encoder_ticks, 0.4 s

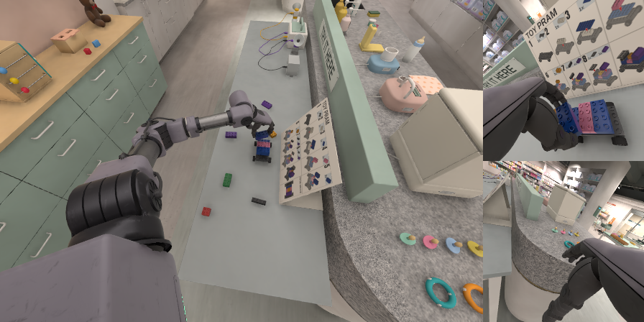R joints -33 81 136 31 -29 52, 411 -302 191, 11 24 -96, 94 30 18, 96, tips 15 -12 123, 26 105 124, 5 106 125, -16 106 122, -40 102 103. L joints -1 61 97 58 -56 4, 486 557 128, 0 0 -100, -100 5 0, 57, tips 15 -10 124, 24 -83 126, 5 -83 125, -12 -42 56, -28 -39 51. Torso joints 520. Base. Head 68 57. Camera 186 65 770, 20 50 -84, 93 -37 0
1672,2972,3598,2406,1713,2644,96,15,-12,123,26,105,124,5,106,125,-16,106,122,-40,102,103,2033,2738,3157,2706,1415,2098,57,15,-10,124,24,-83,126,5,-83,125,-12,-42,56,-28,-39,51,520,0,0,2048,2824,2699

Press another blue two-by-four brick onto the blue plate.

1673,2971,3598,2408,1712,2641,96,15,-12,123,26,105,124,5,106,125,-16,106,122,-40,102,103,2204,2653,2976,2850,1292,1679,43,19,-43,117,23,-65,123,5,-66,122,-12,-43,56,-28,-40,51,520,0,0,2048,2823,2699
